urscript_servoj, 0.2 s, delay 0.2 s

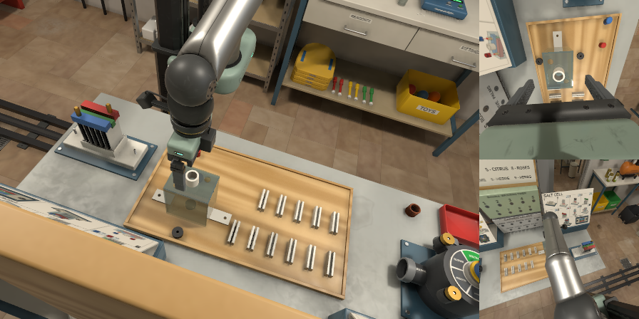R joints 47 37 -47 86 28 69 81, 157 -549 212, 0 0 -100, -2 100 0, 104. Torso joints 575. Base. Camera 296 -895 757, -7 59 -81, 95 28 13
servoj([0.8228, 0.6458, -0.8165, 1.5048, 0.4909, 1.2021, 1.4099])
rq_move(15)
set_torso([0.575])
set_base([0.000, 0.000, 0.0000])

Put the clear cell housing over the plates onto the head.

servoj([0.8197, 0.6623, -0.8151, 1.4998, 0.5017, 1.1972, 1.4392])
